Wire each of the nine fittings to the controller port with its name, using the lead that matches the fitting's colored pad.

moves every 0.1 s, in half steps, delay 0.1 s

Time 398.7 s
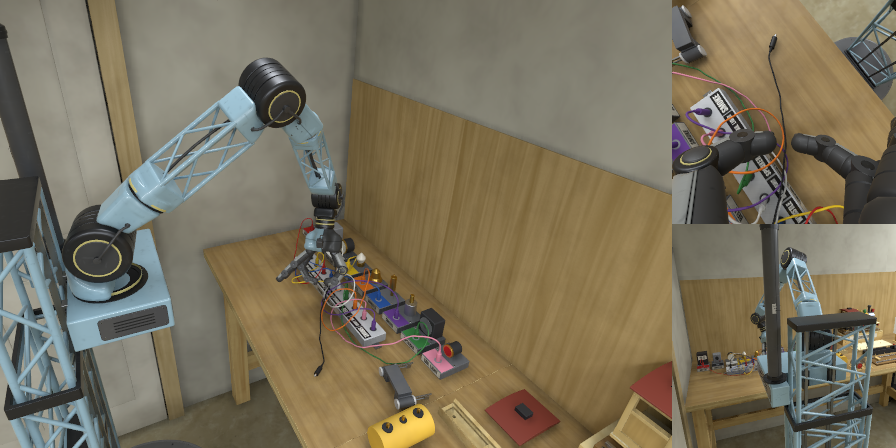C529 R497708526494588452401502516016t500479658i530625657m500519660r470624657e470557495

R521524392466506521500
R521526392468508521500
R520528396473510520500
R518532402477510519500
R518538414482510514500
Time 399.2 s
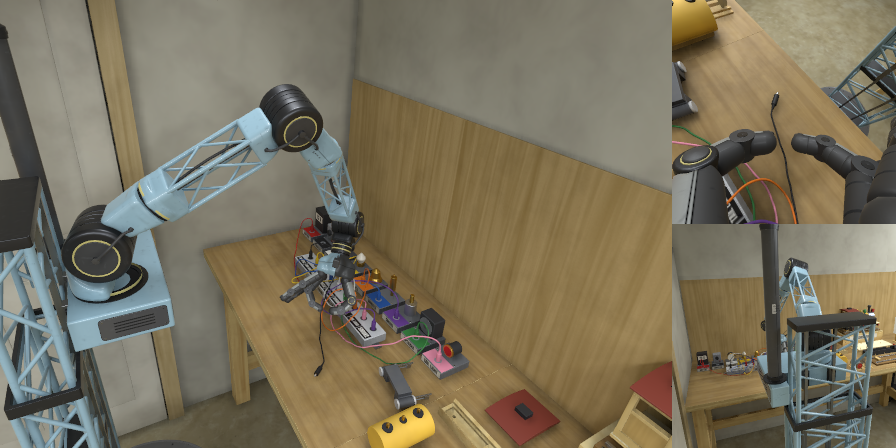C529 R502713499476570433403488523016t500479658i530625657m500519660r470624657e480571491

R514544429487508511500
R508548455
R503548478e522540493
R500532492
R500512498
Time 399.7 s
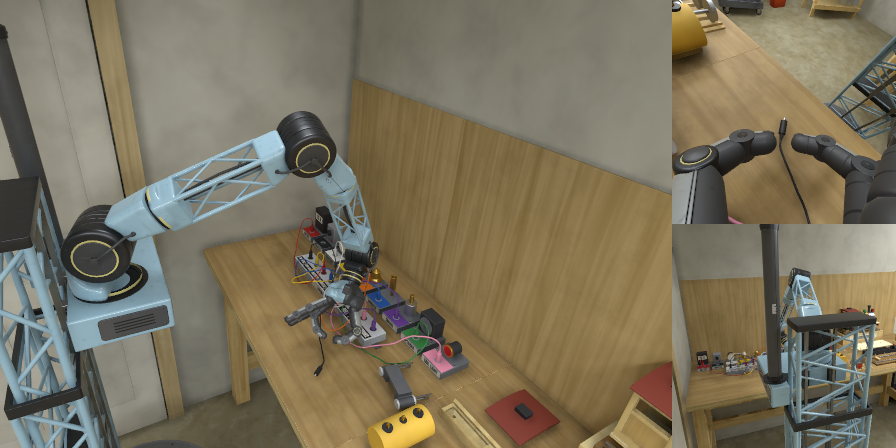C529 R504724486467563430406483529016t500479658i530625657m500519660r470624657e487582489

hold
hold
hold
R490528491500510500500
R479554483500518500500
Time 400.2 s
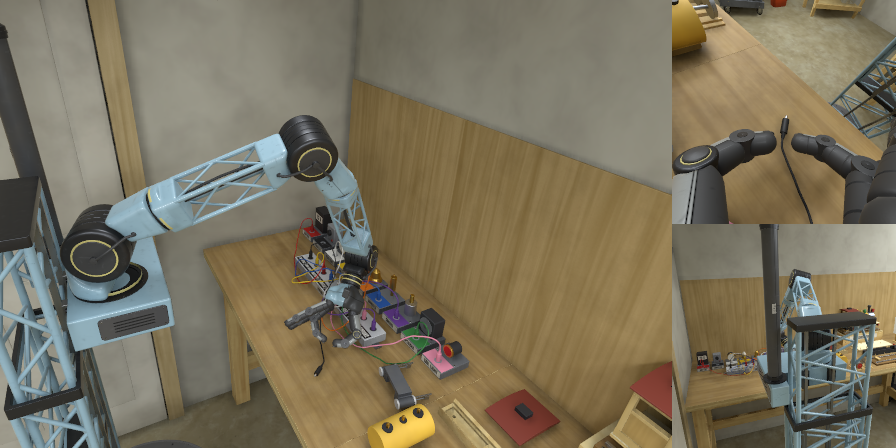C529 R504725486468563430406484529016t500479658i530625657m500519660r470624657e487583489

R480568479500518502500
R487560487502512500500
R491550494502506500500
R497538497
R500522500
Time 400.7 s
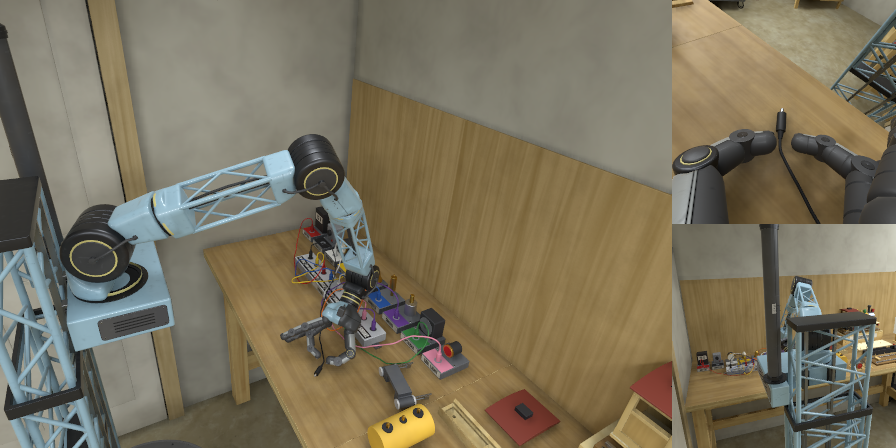C529 R500740483459563434410483539016t500479658i530625657m500519660r470624657e492595487

R498508500500500498500
hold
Rt500499501
hold
Rt500502501m500497500
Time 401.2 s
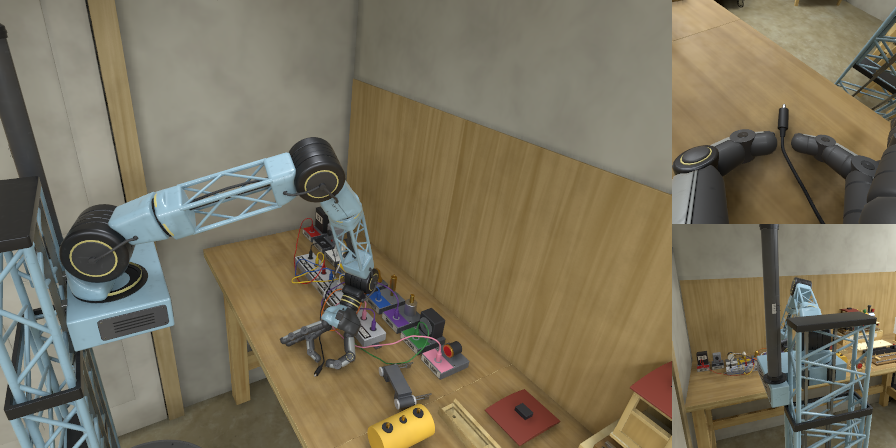C529 R500741483461564434409485540015t500480657i530625657m500518660r470624657e492594488

Rt500504501m500495500
hold
Rt500504501m500495500
Rt500504500m500495500
Rm500495500
Rt500504500m500495500
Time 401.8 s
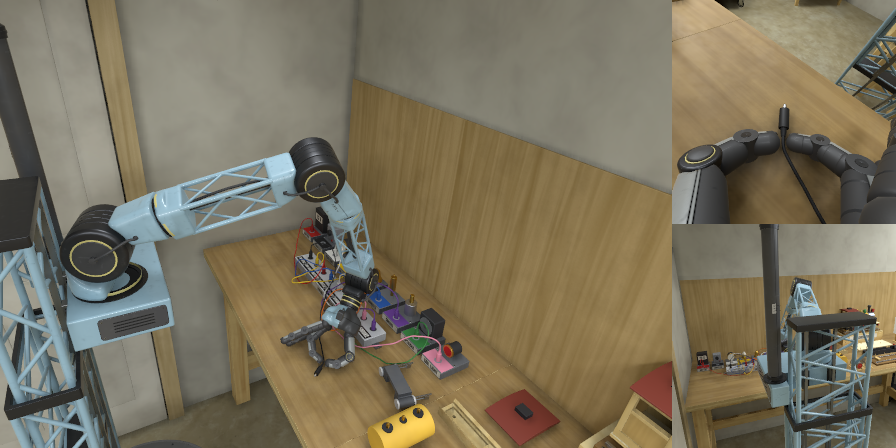C529 R500741483461564434409485540004t500484657i530625657m500511660r470624657e492594488

Rm500496500
Rt500504500m500496500
Rt500504500m500495500
Rt500504500m500495500
Rt500501500m500498499
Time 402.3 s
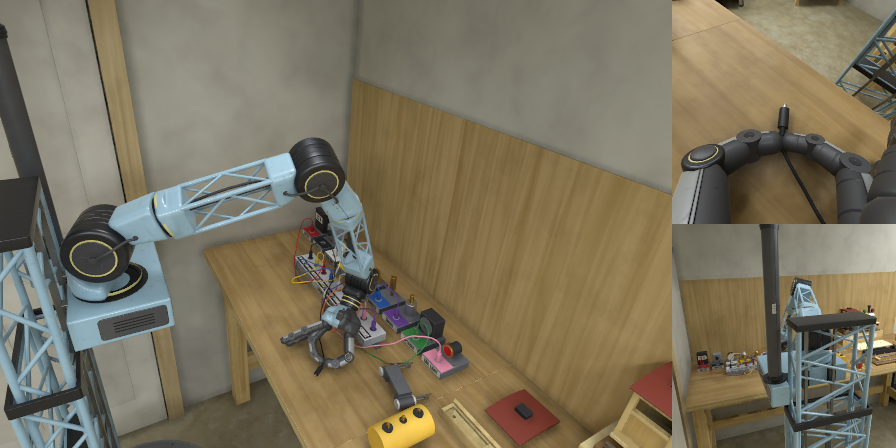C529 R500741483460564434409485539000t500486658i530625657m500507661r470624657e492594488

Rt500504498i500498502m500494496r500498502
Ri500496503r500496503
Ri500496504r500495504
Rr500496503
R496502499i500497502
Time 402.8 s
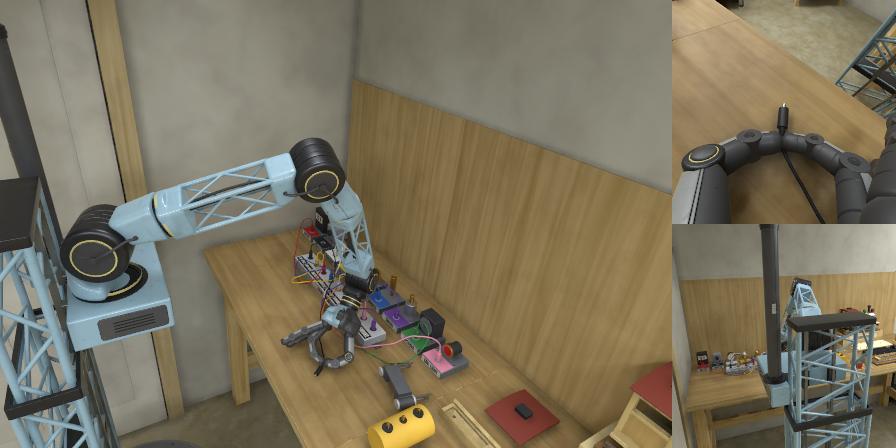C529 R500741483460564434409484539000t500487658i530621660m500507661r470621660e492595488

R498494500i500499501r500498502
R498488500i500499501r500498502
R498480500i500499501m500493496r500498502
R498472500t500505498i500499500m500492496r500497502
R500464500i500499500m500492495r500496503
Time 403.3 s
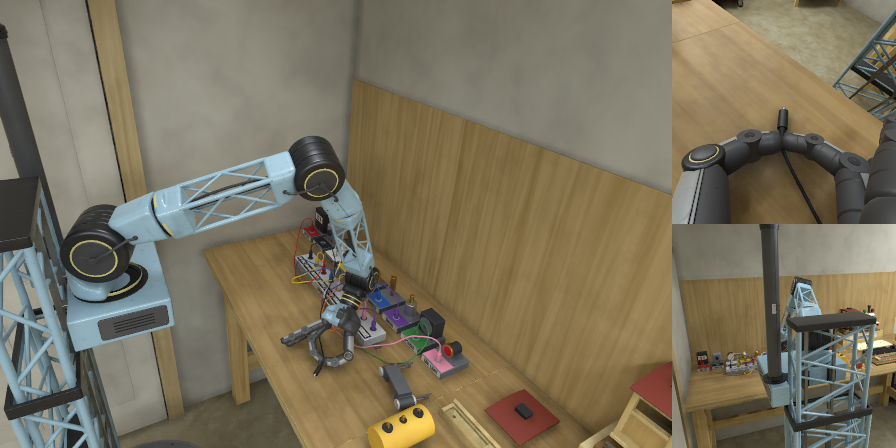C529 R500738483460564434409484539000t500487658i530619662m500507661r470618662e491592487

R502450500t500505497i500497502m500491495r500495504
R500434500t500506497i500493505m500490494r500495504
R500440500m500489494r500495503
R498468500t500507496i500493505m500489493r500497502
Ri500495503m500488493r500497502
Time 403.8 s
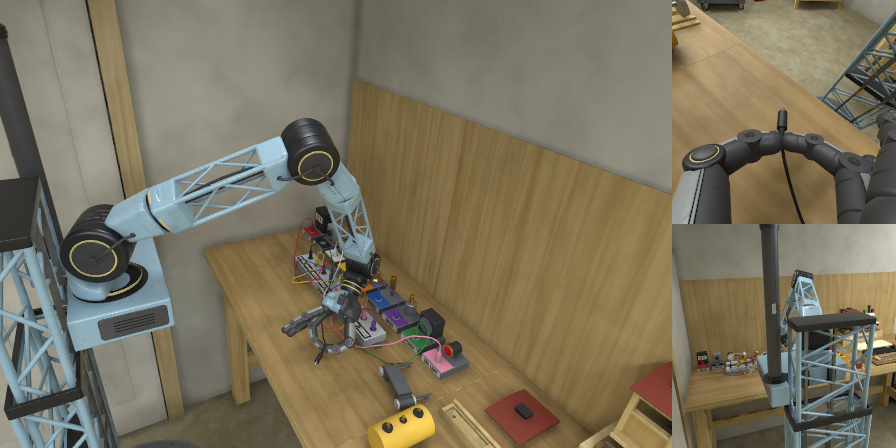C529 R500725483460564434409484539000t500487658i530612667m500507661r470611668e487581485

R502500500i500495503m500487492r500496502
Rt500508495i500496502
Ri500497502m500486491r500496502
Rt500509495i500497502m500485491r500497502
Ri500496502m500485490r500496502
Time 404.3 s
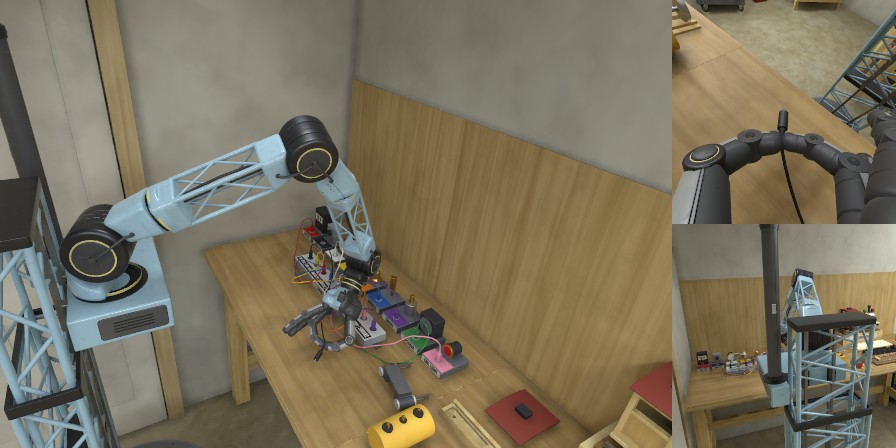C529 R500725483460564434410484539000t500487658i530606670m500507661r470606670e487581485

Rt500510494i500496502m500484489r500496502
R494484509i500496502m500483489r500496502
R486456526t500511493i500497502m500482488r500497502
R472438551i500496502r500496502
R459440573t500512493m500481487r500496502e474462525
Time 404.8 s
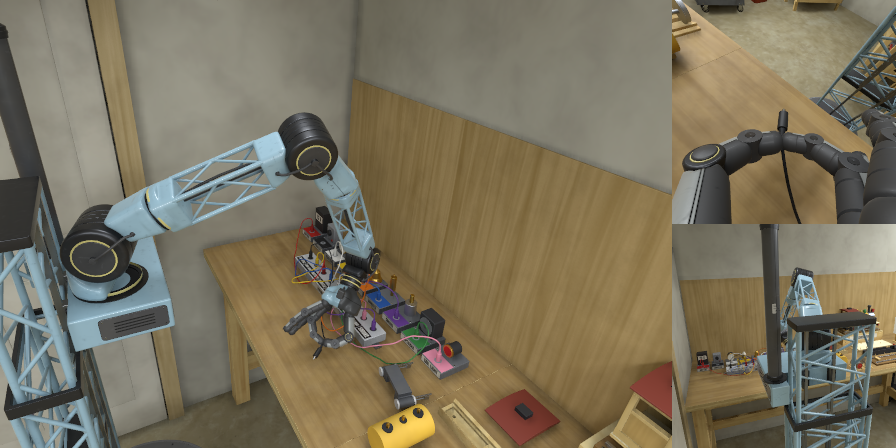C529 R498720486460564434409484539000t500487658i530600673m500506661r470601673e484576487

R451454587i500497502
R452460594t500512492i500499501m500480486r500499501
R449466597t500513492i500501500m500479485r500502499
R449470599i500503498m500478485r500503498
R451474599t500514491m500478484
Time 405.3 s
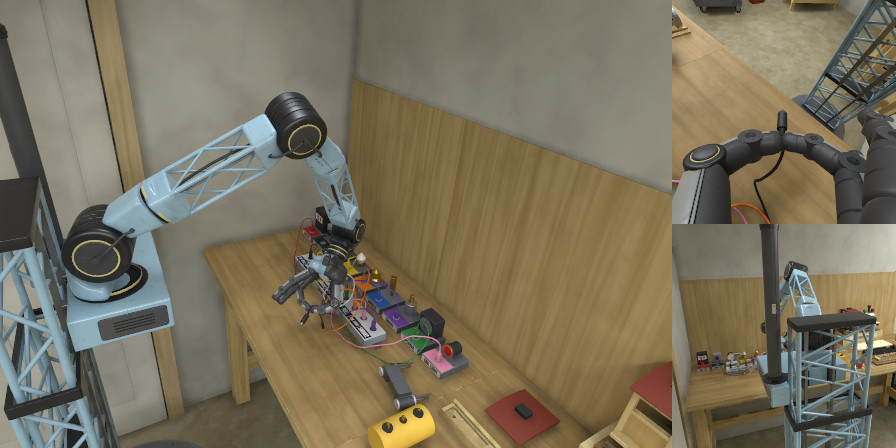C529 R486709509460564434409484539000t500488658i530598675m500506661r470598674e478570498

R453476600m500477484r500502499
R454478602t500515491i500502499m500476483
R456482603t500515490i500500501m500476482r500500501
R456484603i500498501m500475481r500498501
R454486602502498498500t500516489i500496502r500496502
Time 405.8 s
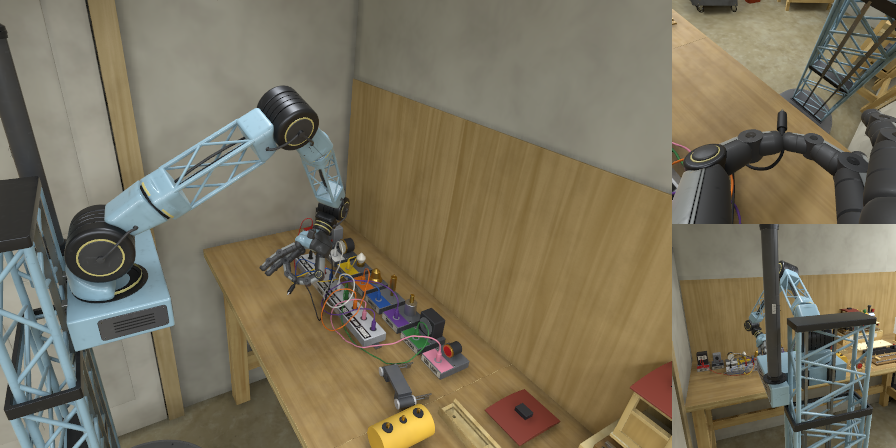C529 R474703535460564434409484539000t500488658i530601673m500506661r470601673e472572512

R454484602508492492500t500513492i500496502m500478485r500495502
R450480601516488483500t500512492i500496502m500480486r500496502
R449476599521486478500
R448474595526488475500t500513491m500478484
R452476592530490476500t500516489m500475481e446446510
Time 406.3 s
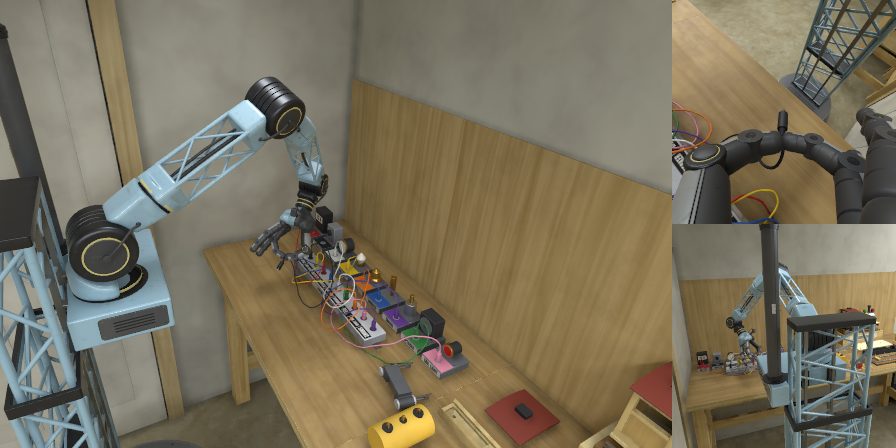C529 R462699560474574439405492530000t500488658i530596676m500506661r470595676e460565523

R457478589532492477500t500513491i500498501m500478484r500498501e450446503
R466480585534496477500t500516489m500475481e455450500
R475482583535500479500t500518488i500499500m500471478r500499500
R484486578535502481500t500520486m500469475
R497490577537504482500i500502499m500468474r500502499
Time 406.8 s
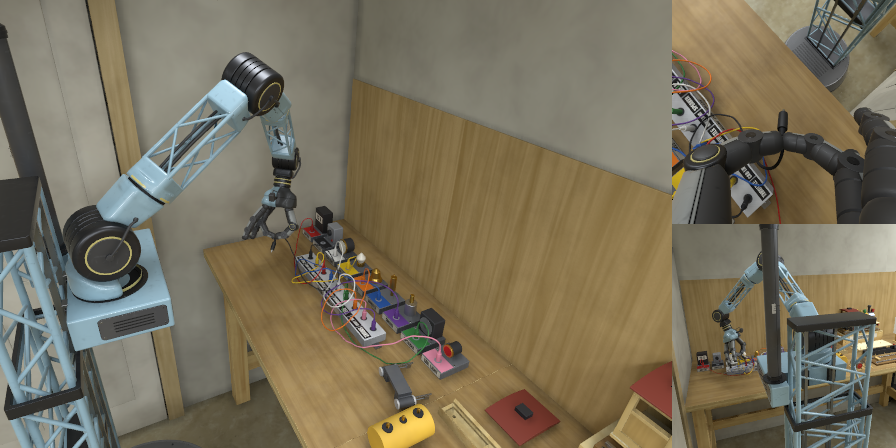C529 R454694583493592461403503525000t500488658i530594677m500506661r470593677e449553524

R507496576537508482500t500521485i500503499m500468473r500503499
R516500573537510484500i500504498m500467473r500504499
R527504570536512486500m500467472r500503499
R538508568538512488500t500522484m500466471
R546514566538514488500m500465470
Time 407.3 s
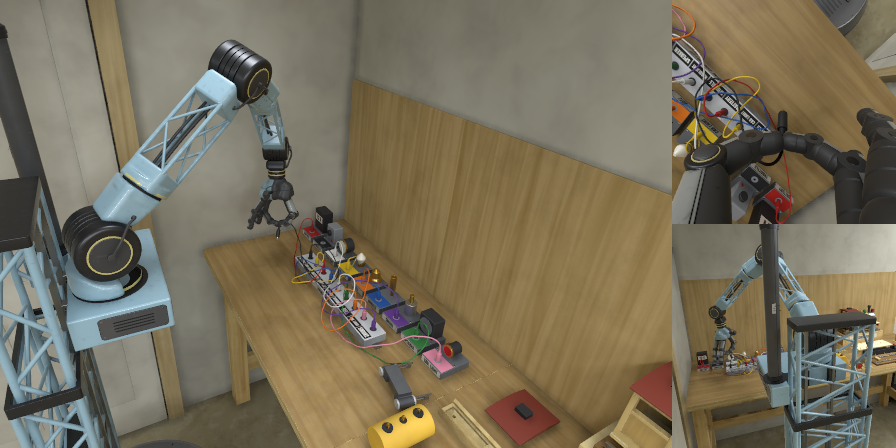C529 R457694603505599490407508535000t500488658i530598675m500506661r470598675e444548523

R553516563536516488500t500522483
R559520567536516488500t500523483i500499501m500464469r500499500
R562524572536516488500t500523482m500464468
R567532573536516488500t500524482i500498501m500463467r500499500
R569538575534514487500m500463466r500499500
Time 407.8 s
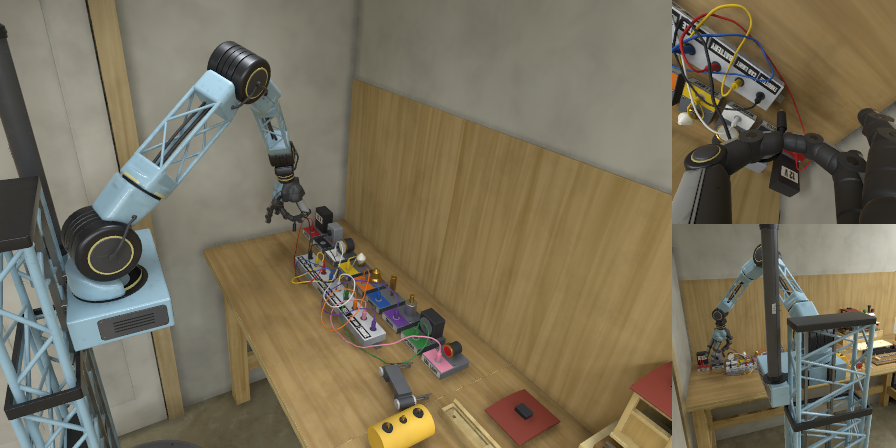C529 R471699622516597519413505549000t500488658i530597675m500506661r470597675e443552528

R568546571529512488500t500524481r500499501
R565552564525510489500i500499500r500499501
R562556553518508492500
R554554541r500498500
R547552529r500499500
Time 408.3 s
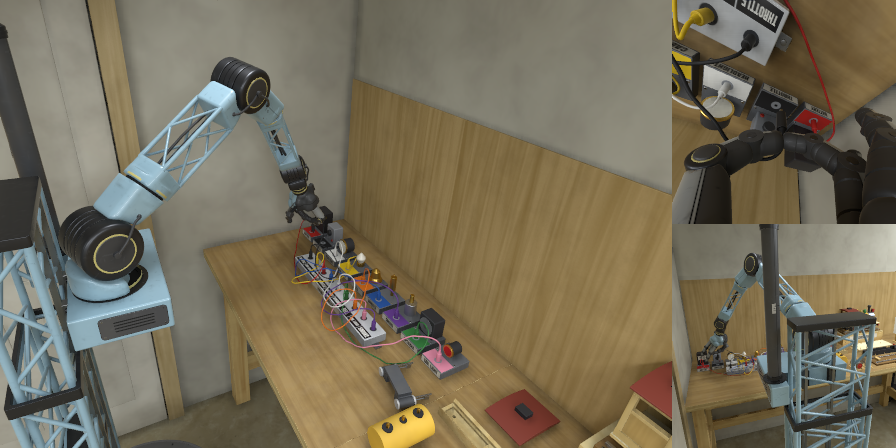C529 R486710639525590536418500558000t500489658i530595676m500506661r470596676e442564541

R539546519502500498500
R524534510
Rt500523482i500499501m500464468r500499501
Rt500520485i500495502m500467473r500495502
Rt500517488i500491503m500471478r500491503
